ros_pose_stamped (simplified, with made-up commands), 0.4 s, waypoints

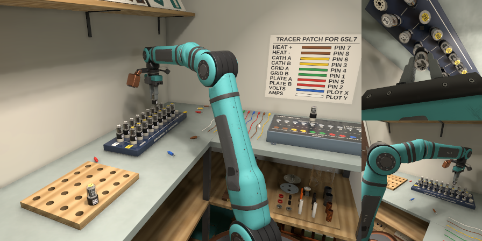R 528 -634 171, 1 1 -100, -72 70 0, 27. Base. Camera 227 745 514, 11 -94 -33, -99 -11 -2
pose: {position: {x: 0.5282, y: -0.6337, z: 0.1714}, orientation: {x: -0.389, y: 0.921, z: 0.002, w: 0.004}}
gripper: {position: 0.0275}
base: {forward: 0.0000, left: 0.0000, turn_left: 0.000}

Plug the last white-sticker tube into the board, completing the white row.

pose: {position: {x: 0.4992, y: -0.7837, z: 0.1705}, orientation: {x: -0.413, y: 0.911, z: 0.001, w: 0.003}}
gripper: {position: 0.0004}
